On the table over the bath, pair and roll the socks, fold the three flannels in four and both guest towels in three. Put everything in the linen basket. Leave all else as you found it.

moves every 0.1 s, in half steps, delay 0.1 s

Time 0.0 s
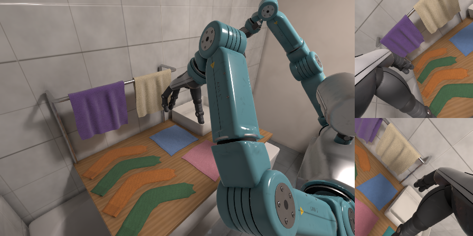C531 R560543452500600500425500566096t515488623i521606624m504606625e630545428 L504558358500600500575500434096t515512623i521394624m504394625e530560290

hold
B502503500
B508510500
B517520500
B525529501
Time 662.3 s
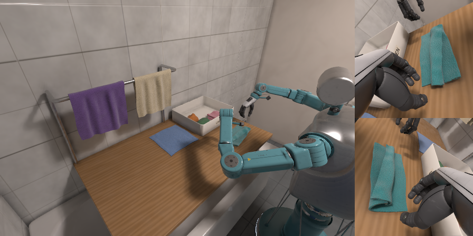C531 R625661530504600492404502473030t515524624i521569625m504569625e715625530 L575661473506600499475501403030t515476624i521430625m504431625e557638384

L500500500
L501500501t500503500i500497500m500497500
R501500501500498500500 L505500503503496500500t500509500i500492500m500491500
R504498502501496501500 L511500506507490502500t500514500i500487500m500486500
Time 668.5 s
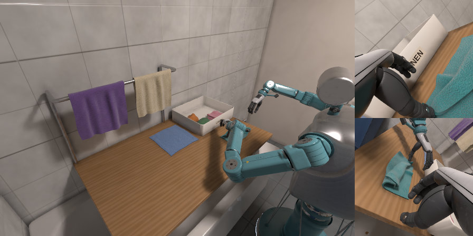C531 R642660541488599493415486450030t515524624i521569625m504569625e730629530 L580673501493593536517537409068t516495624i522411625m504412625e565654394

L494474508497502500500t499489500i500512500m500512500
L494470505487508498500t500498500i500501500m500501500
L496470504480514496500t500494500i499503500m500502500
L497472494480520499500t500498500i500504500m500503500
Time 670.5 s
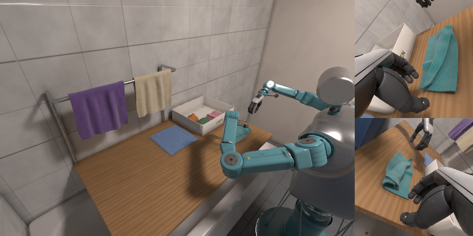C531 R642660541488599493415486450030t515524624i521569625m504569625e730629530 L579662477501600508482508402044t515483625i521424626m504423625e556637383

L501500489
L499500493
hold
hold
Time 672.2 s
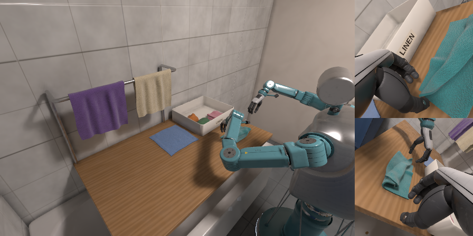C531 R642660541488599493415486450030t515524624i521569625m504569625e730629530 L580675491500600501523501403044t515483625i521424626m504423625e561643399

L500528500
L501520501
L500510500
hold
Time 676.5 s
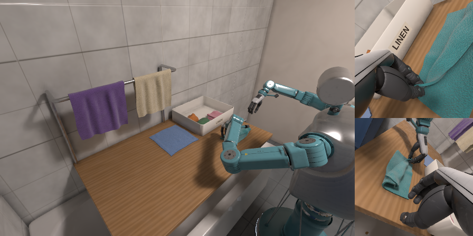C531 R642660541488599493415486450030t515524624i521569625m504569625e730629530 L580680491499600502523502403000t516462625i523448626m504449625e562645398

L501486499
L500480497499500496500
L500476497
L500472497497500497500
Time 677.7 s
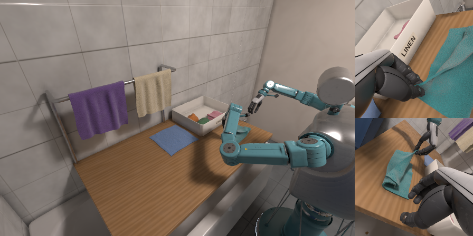C531 R642660541488599493415486450030t515524624i521569625m504569625e730629530 L581664489511599493523490403000t516462625i523448626m504449625e560637403

L503488500497500497500
L501492501
hold
L500500500
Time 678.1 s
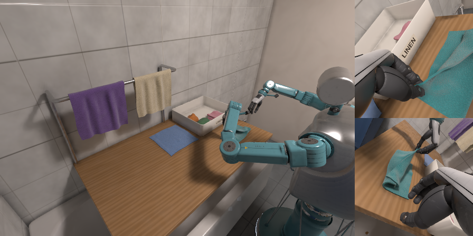C531 R642660541488599493415486450030t515524624i521569625m504569625e730629530 L581662490512599492523489403000t516462625i523448626m504449625e561636404

hold
R499500499t500497500i500503500m500504500
R494500487500504500500t500491500i500509500m500509500
R486502475500510503500t500488500i500512500m500512500
R479502462500514503500m500509500
R474504453500518503500e517498498
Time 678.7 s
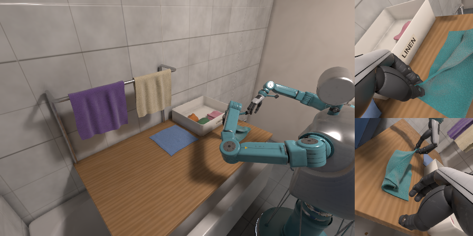C531 R640660538487599493413485454050t515514624i521580625m504579625e731630530 L581662490512599492523489403000t516462625i523448626m504449625e560636404

R470504446498522504500
R469504444500524506500
R468508443500524506500
R468510443497526505500
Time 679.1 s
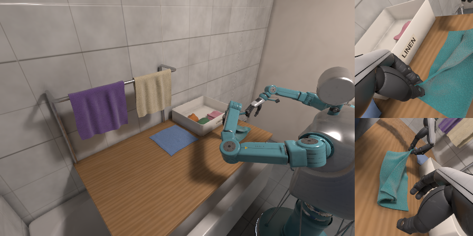C531 R633661526483598496407483469055t515512624i521582625m504582625e733629529 L581662490512599492523489403000t516462625i523448626m504449625e560636404

R468510443498528507500
R469514444500530506500
R470516449498532507500
R473516455498532507500
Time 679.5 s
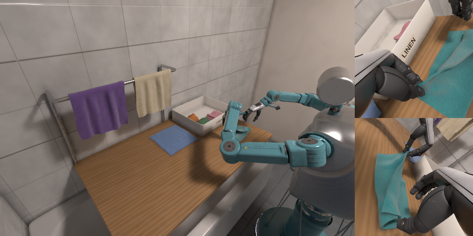C531 R626664515479598499403479489055t515512624i521582625m504582625e730632529 L581662490512599492523489403000t516462625i523448626m504449625e560636404

R478516463498532507500
R480516472498532507500
R484516479500532508500e475530493
R488518484501532510500e478532490
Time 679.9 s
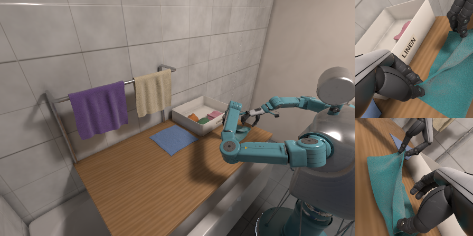C531 R621667507474596504404474513055t515512624i521582625m504582625e725638528 L581662490512599492523489403000t516462625i523448626m504449625e560636404

R489524488502532511500
R491526490505530514500
R492526494506526513500
R493522498505522512500
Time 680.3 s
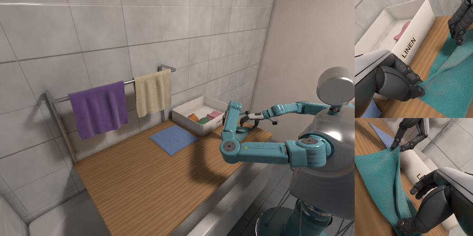C531 R619672505467594512412465533055t515512624i521582625m504582625e721648524 L581662490512599492523489403000t516462625i523448626m504449625e561636404

R496518498504518507500
R497512500503512506500
R499506501
hold
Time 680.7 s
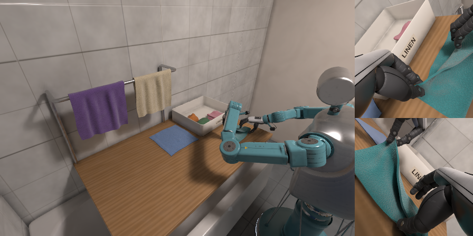C531 R618675505464591518419459542055t515512624i521582625m504582625e719652522 L581662490512599492523489403000t516462625i523448626m504449625e560636404

hold
hold
R497502503
R493502507
R490500509
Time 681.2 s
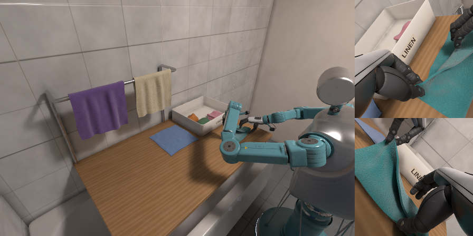C531 R618676506464591518419459542055t515512624i521582625m504582625e719652522 L581662490512599492523489403000t516462625i523448626m504449625e560636404

R487498512
R485498513
R485498513
R485498516
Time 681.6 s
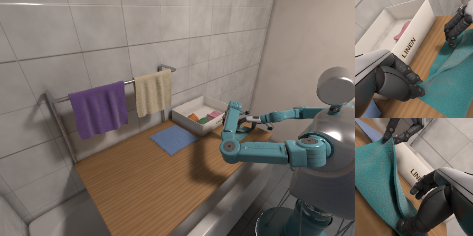C531 R615675508464591518419459542055t515512624i521582625m504582625e717652522 L581662490512599492523489403000t516462625i523448626m504449625e560636404

R485496516
R488494516499502499500
R491492516e491482508
R492488515499500496500e492480509
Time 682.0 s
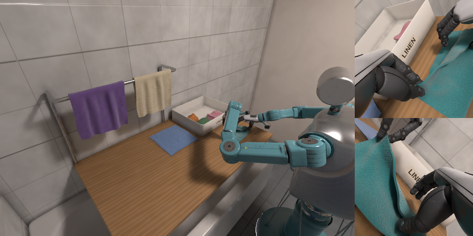C531 R612674512465592518419460543055t515512624i521582625m504582625e715650523 L581662490512599492523489403000t516462625i523448626m504449625e560636404

R493486517499500496500e493482507
R493486517496500493500
R495486518495500491500
R496488517493500490500
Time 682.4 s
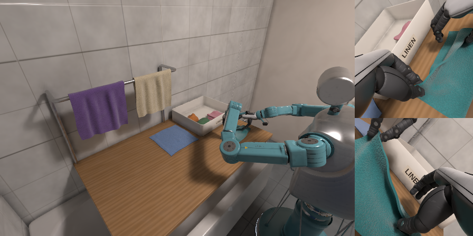C531 R611672515469594516417465543055t515512624i521582625m504582625e714645525 L581662490512599492523489403000t516462625i523448626m504449625e561636404

R496490514496500490500
R498492510498500491500
R498496507497500494500
R500498506
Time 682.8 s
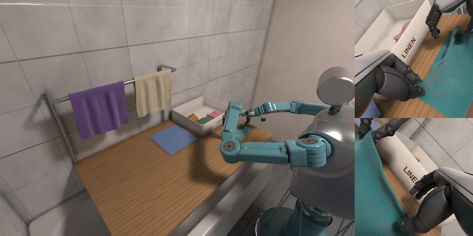C531 R610670518475596513415472544055t515512624i521582625m504582625e712642526 L581662490512599492523489403000t516462625i523448626m504449625e561636404

hold
hold
hold
hold
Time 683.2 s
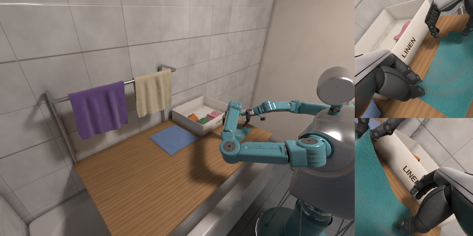C531 R610670518475596513415472544055t515512624i521582625m504582625e712642526 L581662490512599492523489403000t516462625i523448626m504449625e561636404

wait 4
R500498500499498499500t500502500i500499500m500499500
R505494503499492499500t500503500
R511488506500486497500t500507500i500497500m500498500
R516482509499478496500t500502500i500498500m500498500
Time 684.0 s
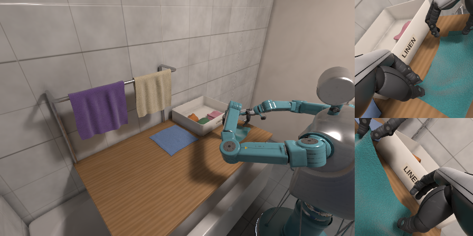C531 R612669519476596512412473540051t515515624i521581625m504581625e714641527 L581662490512599492523489403000t516462625i523448626m504449625e561636404

R519478512497472494500t500502500i500498500
R520478514498468491500t500499500m500498500
R522478515498466491500i500499500
R520482517498464491500
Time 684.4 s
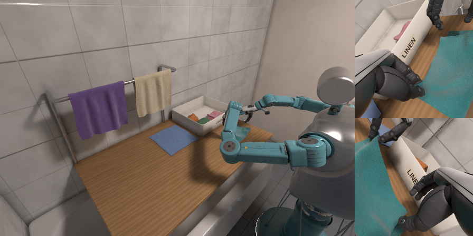C531 R616664521480598505404479519048t515516624i521579625m504579625e720634529 L581662490512599492523489403000t516462625i523448626m504449625e561636404

R519488518498464491500
R517494519497466494500
R516498521499466496500
R516500521502464496500
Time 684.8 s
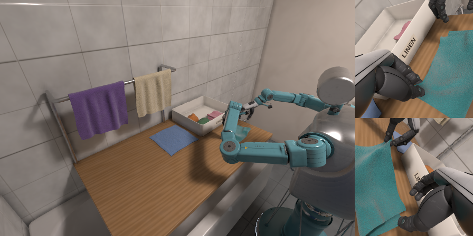C531 R620662525484599499402484494048t515515624i521579625m504578625e722631530 L581662490512599492523489403000t516462625i523448626m504449625e561636404

R515500519502464496500
R515500519502464496500
R516500521502464496500e487494501
R517500519502464496500e484492501
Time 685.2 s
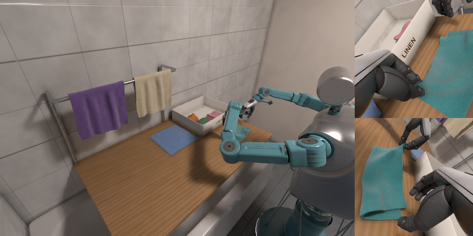C531 R623662529487599496406486467048t515515624i521579625m504578625e720630530 L581662490512599492523489403000t516462625i523448626m504449625e561636404

R516500518502466496500
R513500518500468497500
R512500516500472497500
R509500510501478499500
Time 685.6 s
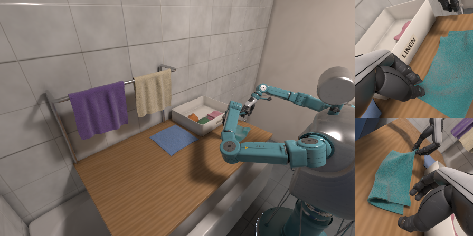C531 R627662533490599494417488446048t515515624i521579625m504578625e716630530 L581662490512599492523489403000t516462625i523448626m504449625e561636404

R507500507501486499500
hold
R501500501501498499500
hold
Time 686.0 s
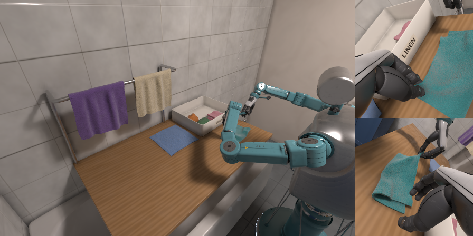C531 R628662534491599494420489441048t515515624i521579625m504578625e714630529 L581662490512599492523489403000t516462625i523448626m504449625e561636404

hold
R496502498500506497500
R492502497500514494500
R486500494502522490500
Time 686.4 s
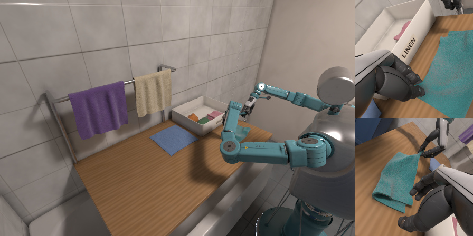C531 R627663534493600494417491444048t515515624i521579625m504578625e714629530 L581662490512599492523489403000t516462625i523448626m504449625e561636404

R483500493503526489500
R481504490503528489500
R481506490503530489500
R481506490505532488500
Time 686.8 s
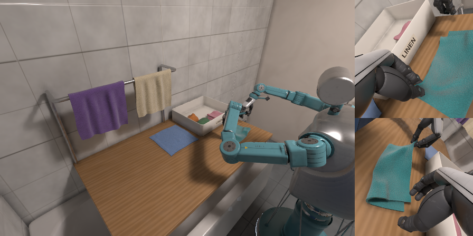C531 R623663532501600498407500462048t515515624i521579625m504578625e712627530 L581662490512599492523489403000t516462625i523448626m504449625e561636404

R481506490504532486500e484480501
R481508490502530487500
R481508490503530489500
R481510490505530488500
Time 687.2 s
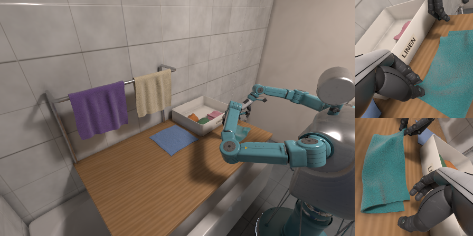C531 R620665530510599499402510485048t515515624i521579625m504578625e708624529 L581662490512599492523489403000t516462625i523448626m504449625e560636404

R482510492505532488500
R481510490505532488500
R481512490502530487500
R479512492499530487500
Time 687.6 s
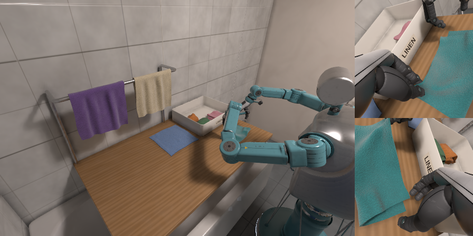C531 R616667528520598498402520508048t515515624i521579625m504578625e702622528 L581662490512599492523489403000t516462625i523448626m504449625e560636404

R478514490498530486500
R477518489496532487500
R477522489496532487500
R481524490496530487500
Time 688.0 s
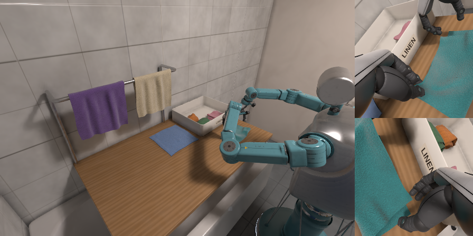C531 R611671526528595490409530530048t515515624i521579625m504578625e692621525 L581662490512599492523489403000t516462625i523448626m504449625e560636404

R483526493498528489500
R489532497498524491500
R496532498497518494500e484506491
R500526500
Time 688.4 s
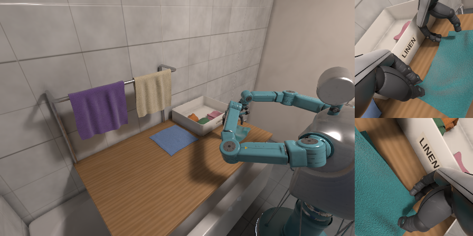C531 R609677524532593482419537545048t515515624i521579625m504578625e686623521 L581662490512599492523489403000t516462625i523448626m504449625e561636404

R500520500
R500512500500500500500
hold
R500502500
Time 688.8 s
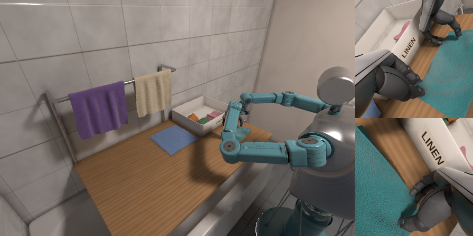C531 R609680525532593482419537545047t515515624i521578625m504578625e686624521 L582662489512599492523489403000t516462625i523448626m504449625e561636404

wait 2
R503502500m500501500 L503500500500498500500
R505502503 L507498499499494499500
R508502506 L511498498497488500500
R509500508 L514498498497484500500
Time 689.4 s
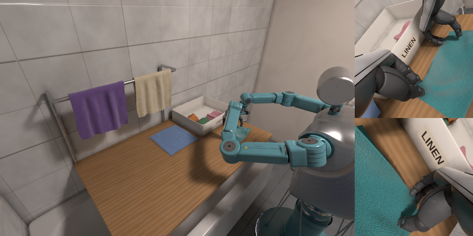C531 R610680525532593482419537545048t515515624i521578625m504578625e687624522 L582662489513599491526488404000t516462625i523448626m504449625e561636405

R512500508 L513498499494482500500
R514500509i500501501 L510500499493480498500
R515502511 L507504502488478495500
R515500511 L504508504485478492500
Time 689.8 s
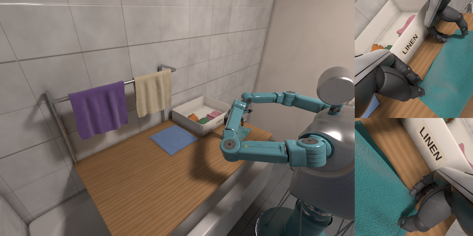C531 R612679527532593482419537545048t515515624i521578626m504578625e690624523 L585662489515598489539484410000t516462625i523448626m504449625e562635409

R514500509i499501500 L500510506485480492500
R511502506 L500512503486484494500e505492517
R507502505 L499510501490488495500
R505500503 L499506501495492497500
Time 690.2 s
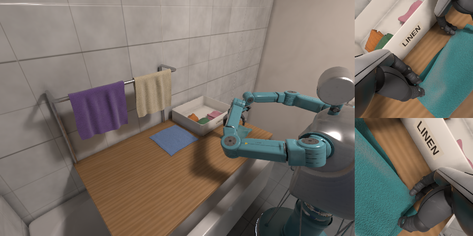C531 R615680528532593482419537545048t515515624i521579626m504579625e692624524 L586664489522596481550472418000t516462625i523449626m504449625e564634413

hold
Ri500500499
hold
hold
L496506501496498498500
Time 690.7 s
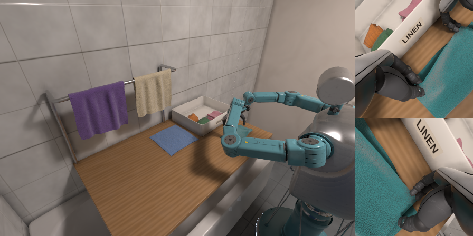C531 R615679529532593482419537545048t515515624i521579625m504579625e692624524 L586665490524595480552470420000t515462625i523449626m504449625e564634413

L491510502492496494500
L486516505489494491500
L484520506487494488500
L481522506484492488500
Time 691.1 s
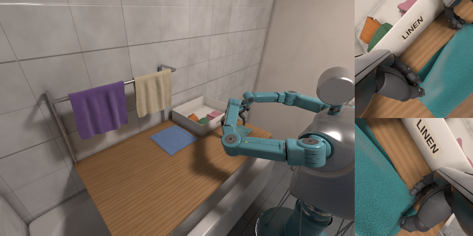C531 R615679529532593482419537545048t515515624i521579625m504579625e692624524 L583668490531592474553461424000t515462625i522449626m504449625e565634416

L480522507484492488500
L480524507484492488500
L478524506484492488500
L478524506485494489500
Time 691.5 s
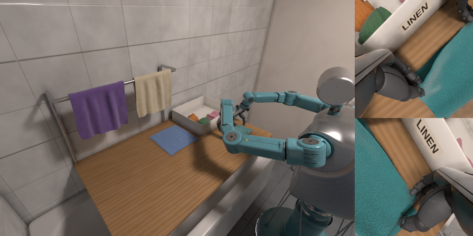C531 R615679529532593482419537545048t515515624i521579625m504579625e692624524 L579673491541584465553447434000t515462626i522449626m504449625e568634421

L481524506486496491500
L484522506489496494500
L486518505492496494500
L489514502495498497500
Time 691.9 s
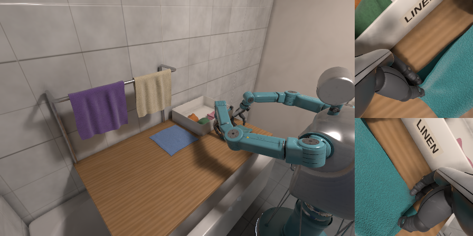C531 R615679529532593482419537545048t515515624i521579625m504579625e692624524 L576677492547578459551438440000t515462626i522449626m504450625e571634425

L491510502496498498500
hold
hold
hold
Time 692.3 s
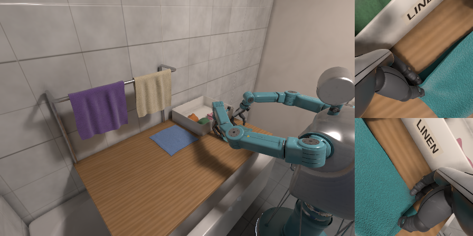C531 R615679529532593482419537545048t515515624i521579625m504579625e692624524 L575678493548577458551436442000t515462626i522449626m504450625e572633427

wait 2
R500494500501498501500 L499500501503500503500t501489496i498507497m500501499
R500488500503498503500 L497498503504500504500t500498498i499498500m500494500
R500486500503498506500 L497496503505500506500t500509499i499487500m500485500
R501486499503496506500 L496494504507500507500t500512499i499484499m500484500
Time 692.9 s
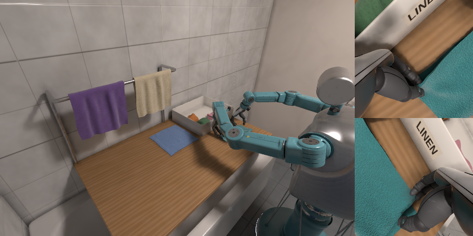C531 R615678529531593483418536545048t515515624i521579625m504579625e694624525 L574678493546579459552439441001t515462625i522447626m504446625e572634426

R501486499503496506500 L496496504507500507500t500512500i499485499m500488500
R501486501504498504500 L497496503505500506500t500506500i500493500
R501490501503498503500 L499498501
R500496500 L500500500501500501500
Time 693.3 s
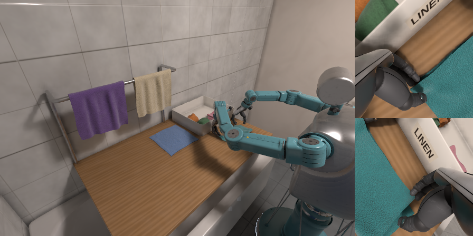C531 R615675529528595486416531544048t515515624i521579625m504579625e696623526 L573677494542583463555444438028t515474624i521431625m504431625e571634424

L500500500
hold
L499498501
R501496499500494503500 L496494501505504503500
